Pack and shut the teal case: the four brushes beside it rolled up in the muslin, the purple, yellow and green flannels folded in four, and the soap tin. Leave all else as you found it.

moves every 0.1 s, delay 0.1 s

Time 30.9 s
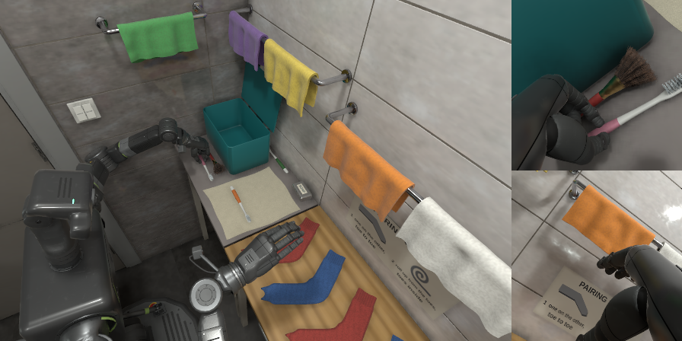C547 R515666343567557548547418532096t515488623i521606624m504606625r487607622l472604602e485684237 L441724476500600500410500456000t515463624i516442625m507455563r490458556l478459551e347704455

L499491500t501494498i501505498r500499500
L500489499t500497499m500500501l500500501
L500487497t500498499i500502499r500500501
L500484496t500497499i500503499
L500485496t499501502i499499502m500501511r500502510l501503508
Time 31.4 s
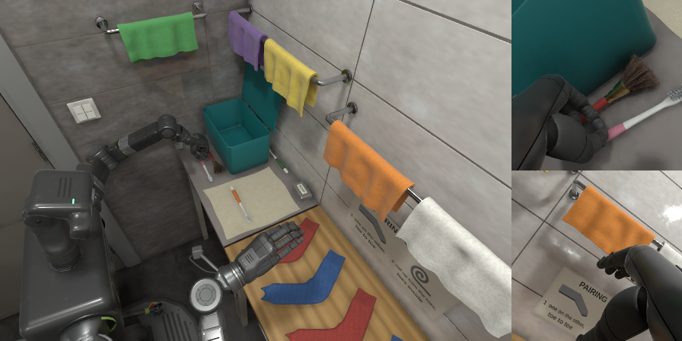C547 R515666343567557548547418532096t515488623i521606624m504606625r487607622l472604602e485684237 L441719476500600500410500455000t516459622i517446623m507455564r490457557l478458552e349702456

Lt499502502
Lt500500502i500501502
Lt500497501i501504500
Lt500498500i500503500
Lt500507502i499492502
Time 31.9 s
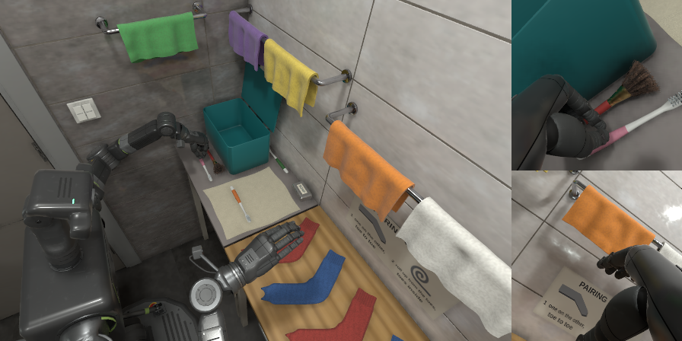C547 R515666343567557548547418532096t515488623i521606624m504606625r487607622l472604602e485684237 L441717476500600500410500456000t515459625i516446626m507456575r490459566l479461560e349702456

Lt500520503i498473503
Lt500539501i499459500
Lt500543497i500460497
Lt500532495i500476496
Lt500518496i500487496
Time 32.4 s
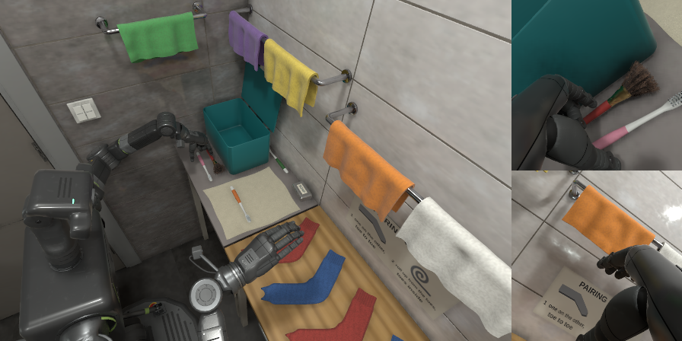C547 R515665343567557548547418532096t515488623i521606624m504606625r487607622l472604602e485684237 L441717476500600500410500456062t515505625i515400625m507456575r490459566l479461560e349702456

hold
hold
hold
Lt500499500i500497499
L499499499
Lt500497501i500499500
